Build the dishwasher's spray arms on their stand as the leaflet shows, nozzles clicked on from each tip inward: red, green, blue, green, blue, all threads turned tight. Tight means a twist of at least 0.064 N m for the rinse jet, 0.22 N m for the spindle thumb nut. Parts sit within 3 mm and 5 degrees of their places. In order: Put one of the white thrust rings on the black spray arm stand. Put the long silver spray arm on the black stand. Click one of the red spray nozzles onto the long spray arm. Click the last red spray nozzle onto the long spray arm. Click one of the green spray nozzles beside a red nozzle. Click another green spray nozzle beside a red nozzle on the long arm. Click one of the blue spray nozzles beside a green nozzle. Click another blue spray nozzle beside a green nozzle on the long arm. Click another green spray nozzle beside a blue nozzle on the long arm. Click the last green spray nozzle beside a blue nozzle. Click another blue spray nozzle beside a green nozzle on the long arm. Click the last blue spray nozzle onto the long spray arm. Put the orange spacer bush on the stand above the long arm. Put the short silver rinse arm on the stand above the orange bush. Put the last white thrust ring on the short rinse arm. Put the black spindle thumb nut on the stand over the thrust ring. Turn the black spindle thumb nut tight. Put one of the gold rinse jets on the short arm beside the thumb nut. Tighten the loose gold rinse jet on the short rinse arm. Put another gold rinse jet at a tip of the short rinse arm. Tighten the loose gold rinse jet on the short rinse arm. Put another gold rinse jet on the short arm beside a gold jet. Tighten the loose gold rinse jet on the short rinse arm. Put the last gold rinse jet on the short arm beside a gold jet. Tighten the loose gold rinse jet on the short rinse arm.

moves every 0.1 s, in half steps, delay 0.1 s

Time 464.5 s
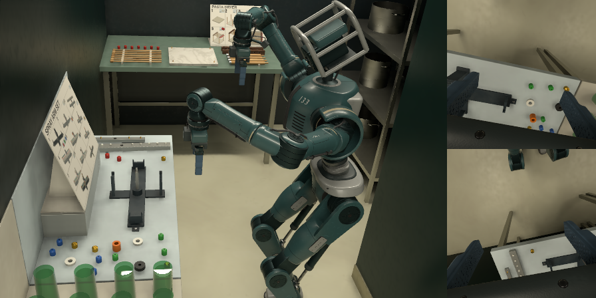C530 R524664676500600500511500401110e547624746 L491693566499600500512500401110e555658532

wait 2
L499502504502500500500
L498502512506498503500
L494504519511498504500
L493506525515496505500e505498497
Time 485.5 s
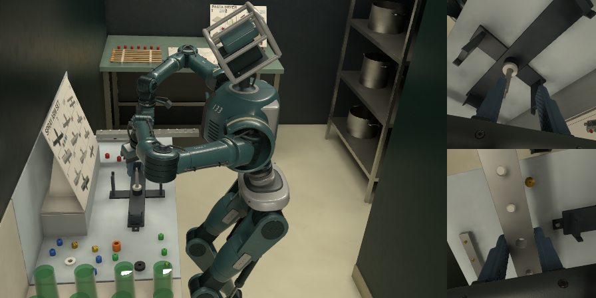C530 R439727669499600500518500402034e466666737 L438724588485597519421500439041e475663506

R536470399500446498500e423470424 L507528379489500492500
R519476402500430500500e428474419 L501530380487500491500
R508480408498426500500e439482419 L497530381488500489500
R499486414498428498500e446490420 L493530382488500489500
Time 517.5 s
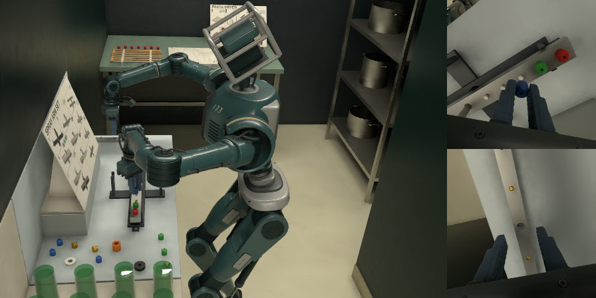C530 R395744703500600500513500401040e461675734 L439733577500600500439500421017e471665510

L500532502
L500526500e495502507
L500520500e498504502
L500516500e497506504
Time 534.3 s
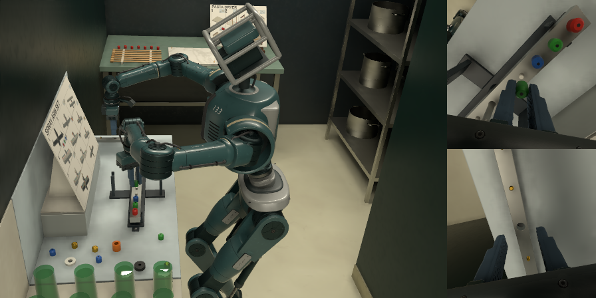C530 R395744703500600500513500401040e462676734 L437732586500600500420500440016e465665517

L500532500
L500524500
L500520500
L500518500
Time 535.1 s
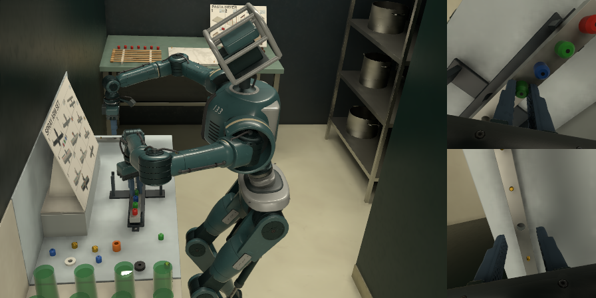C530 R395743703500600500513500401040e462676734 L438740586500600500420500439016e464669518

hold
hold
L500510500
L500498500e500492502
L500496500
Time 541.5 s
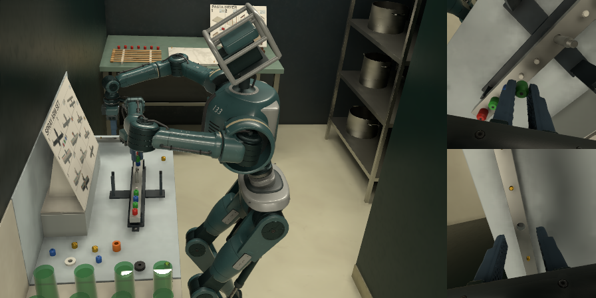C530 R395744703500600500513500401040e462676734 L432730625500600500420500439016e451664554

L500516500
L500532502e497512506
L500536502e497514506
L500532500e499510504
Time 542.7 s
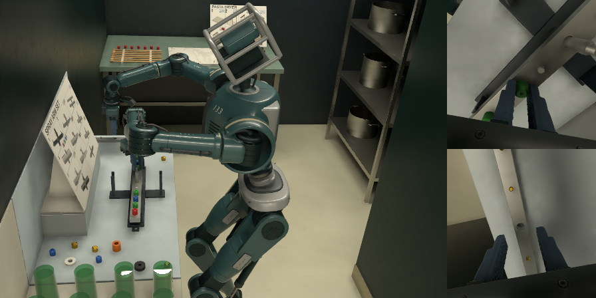C530 R395743703500600500513500401040e461676734 L432740626500600500421500439017e451669555

hold
L500522500
L500520500
L500508500
L500498500
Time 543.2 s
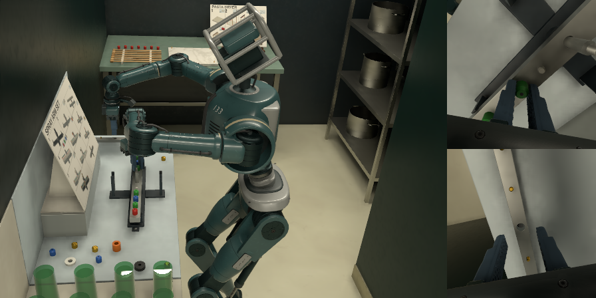C530 R395744703500600500513500401040e462676734 L432740626500600500421500439016e451669555

L500496500
hold
L500496500
hold
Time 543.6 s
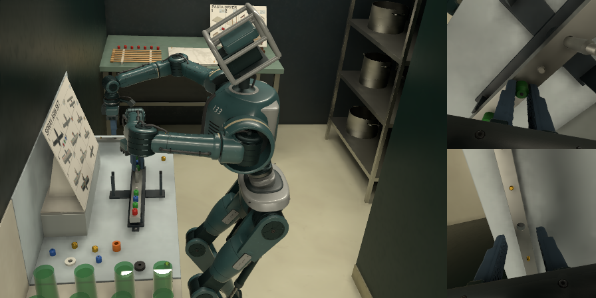C530 R395744703500600500513500401040e462676734 L432740626500600500420500439016e451669555

hold
L500498500500500500514
hold
L500498500
hold
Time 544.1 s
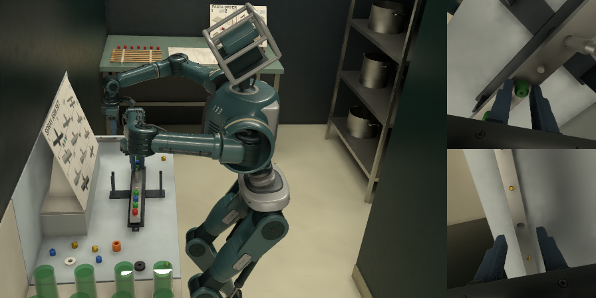C530 R395744703500600500513500401040e462676734 L432739626500600500421500439030e451669554

hold
L500482498
L499450496
L496430477
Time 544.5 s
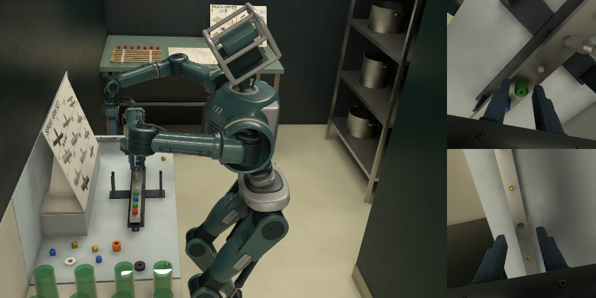C530 R395744703500600500513500401040e462676734 L432736625500600500421500439030e451667554

L494424448
L490440415e521464425
L489466392e531474404
L487490381
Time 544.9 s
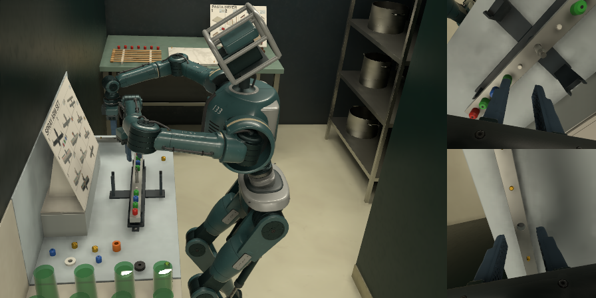C530 R395744703500600500513500401040e461676734 L431722612500600500420500439030e456659538

L485504379
L485514379
L487520379e552512414
L487524379e554512423
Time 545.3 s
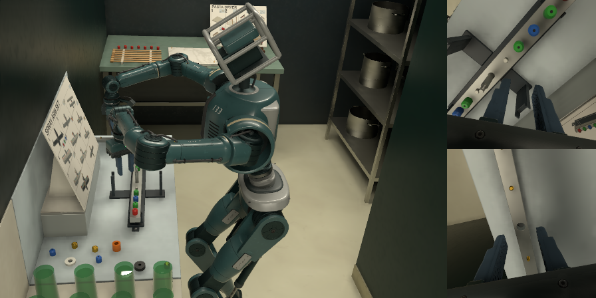C530 R395744703500600500513500401040e462676734 L428723585500600501421500439030e466662517

L487526381e554516431
L487530381e552520441
L486532383e551520449
L486534383e552520453
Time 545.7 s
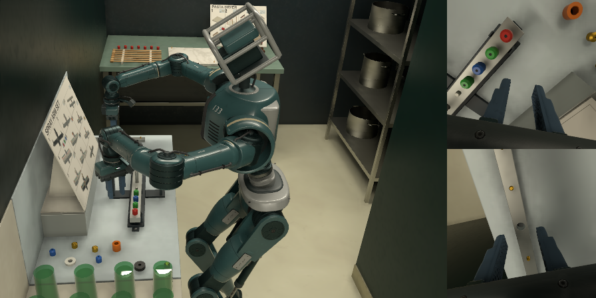C530 R395744703500600500513500401040e462676734 L425729559500600500420500439030e478666504

L486534383e549518461
L488538384
L486540385
L487540400
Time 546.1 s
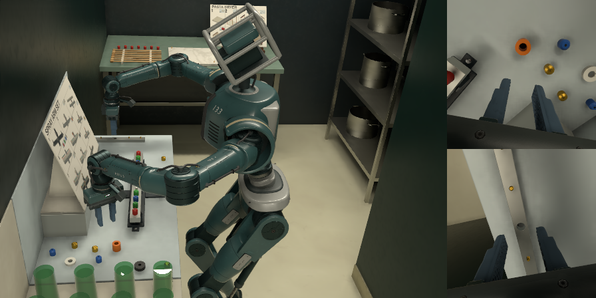C530 R395744703500600500513500401040e462676734 L422737533500600500420500439030e487671496

L491538421
L496526450
L498510479
L498502498
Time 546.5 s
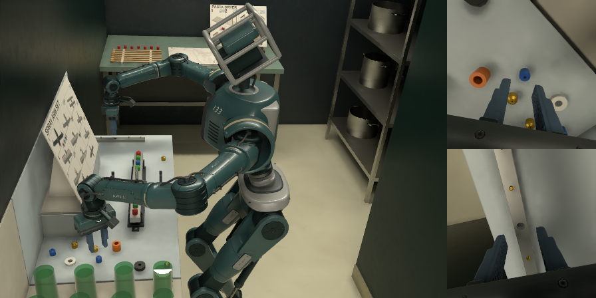C530 R395744703500600500513500401040e462676734 L420744518500600500420500439030e490674495

hold
hold
hold
L500522500
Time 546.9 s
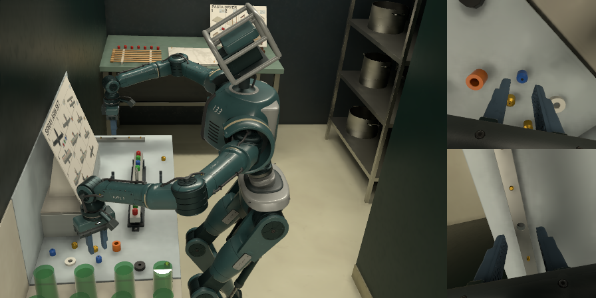C530 R395744703500600500513500401040e462676734 L420744518500600500421500439030e490674495

L500542498e494510501
L500548498e493512505
L500540500e495508503
L500522500e498504502
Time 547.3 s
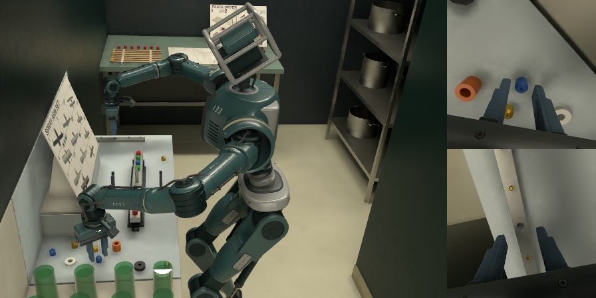C530 R395744703500600500513500401040e461676734 L420753518500600500421500439030e488676496

L500506500e498504502
hold
hold
L500500500500500500469
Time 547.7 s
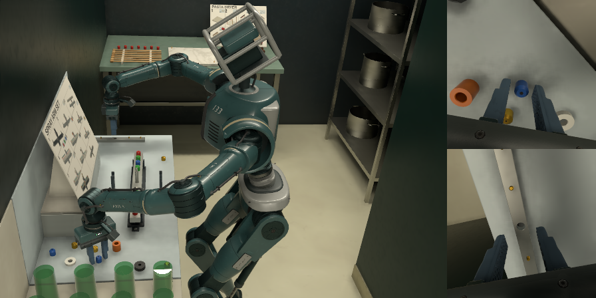C530 R395744703500600500513500401040e462676734 L420754518500600500421500439030e488676496

hold
hold
hold
hold
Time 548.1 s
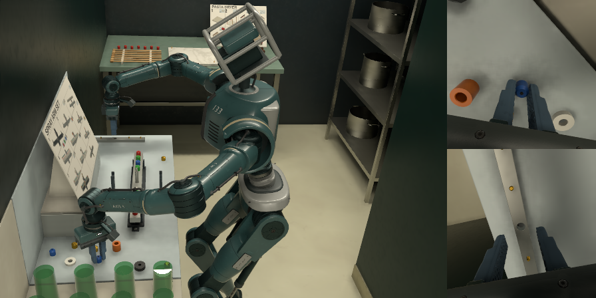C530 R395744703500600500513500401040e461676734 L420754518500600500420500439016e488676496

hold
L502496502
L504470511
L505442527
L512432562
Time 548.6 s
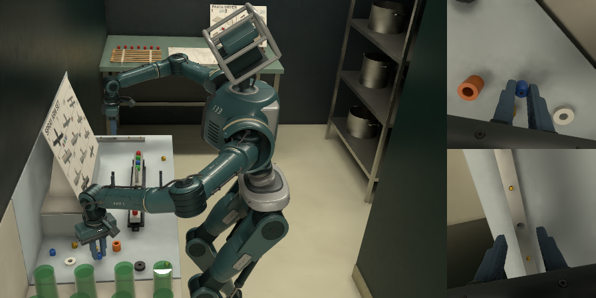C530 R395744703500600500513500401040e461676734 L421748521500600500421500439016e489674495

L520436596
L524448615e474474517
L525460619e462474527
L527468622e455480534
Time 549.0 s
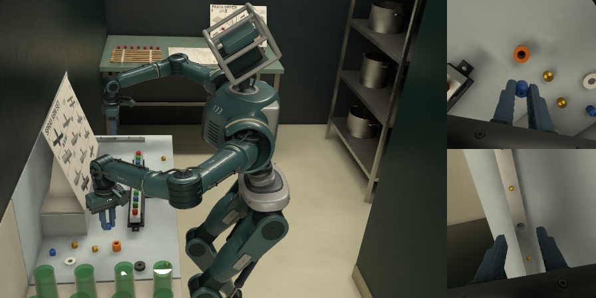C530 R395744703500600500513500401040e462676734 L426736544500600500421499439016e484669499

L527472623e449484541
L526476625e443486550
L527480623e442484558
L527484623e440484568
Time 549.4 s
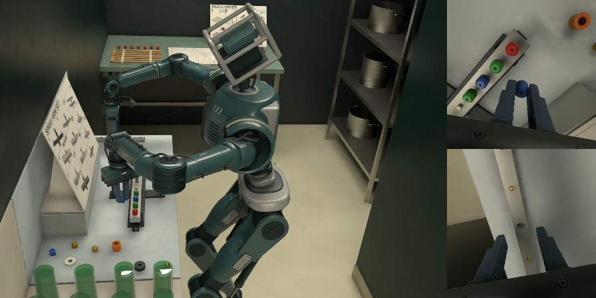C530 R395744703500600500513500401040e461676734 L432730571500600500421500439016e472665509

L525488621e443486572
L519496600
L514504572
L509506536
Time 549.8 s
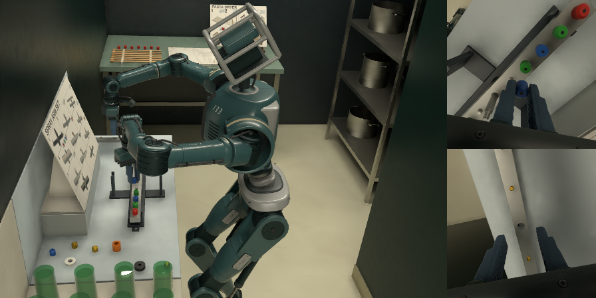C530 R395744703500600500513500401040e461676734 L436729593500600500421500439016e461664524

L502502511
hold
hold
L500516500
L500532500
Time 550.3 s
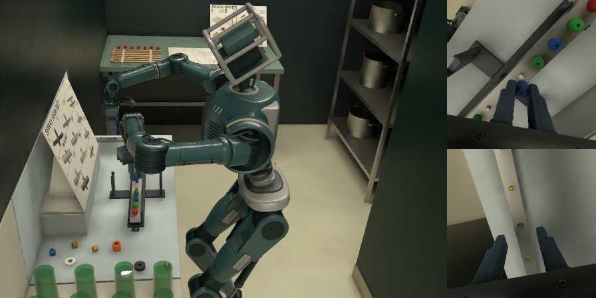C530 R395744703500600500513500401040e462676734 L436730595500600500421500439016e461664525

L500536500
L500530502
L500524500
L500518500
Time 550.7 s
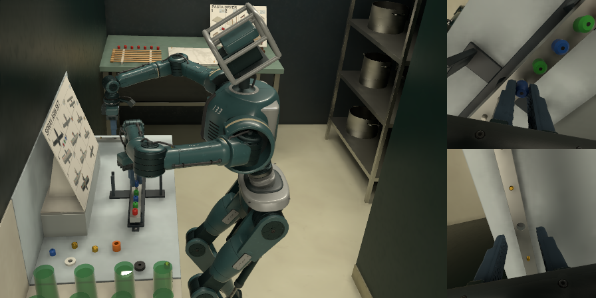C530 R395744703500600500513500401040e462676734 L436737595500600500420500439016e460668525

L500518500
L500518500
L500518500
L500524500
